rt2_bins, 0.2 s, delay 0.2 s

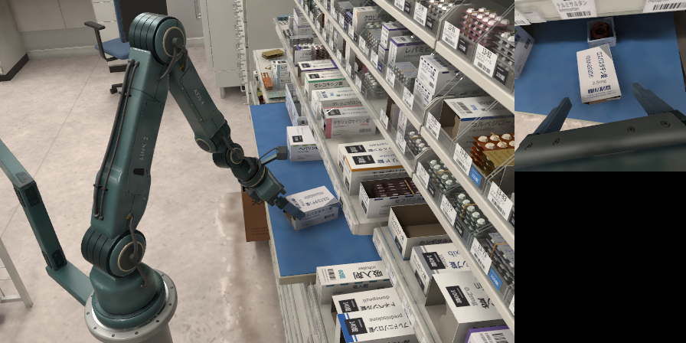R 427 -67 71, 56 -31 -77, -48 -88 0, 110. Camera -273 -591 755, 62 55 -56, 64 -77 -5

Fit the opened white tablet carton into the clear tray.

0 129 127 124 128 128 128 16
